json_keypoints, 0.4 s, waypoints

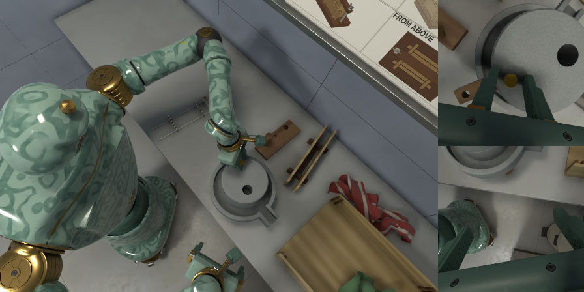R 495 -136 237, 12 40 -91, 96 -29 -1, 110. L 507 156 199, 34 -8 -94, -20 -98 1, 34. Base. Camera 480 -137 982, -6 39 -92, 98 20 2
{"right": {"points": [481.4, -183.9, 346.3, 433.1, -116.9, 237.6, 557.6, -154.4, 236.9]}, "left": {"points": [466.3, 165.5, 311.0, 501.7, 129.5, 198.8, 512.7, 182.8, 198.4]}, "base": [0.0, 0.0, 0.000]}

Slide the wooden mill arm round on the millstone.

{"right": {"points": [481.5, -183.8, 346.1, 433.1, -116.8, 237.5, 557.6, -154.3, 236.8]}, "left": {"points": [465.3, 166.4, 319.9, 500.7, 130.3, 207.7, 511.7, 183.6, 207.2]}, "base": [0.1, 0.1, 0.000]}
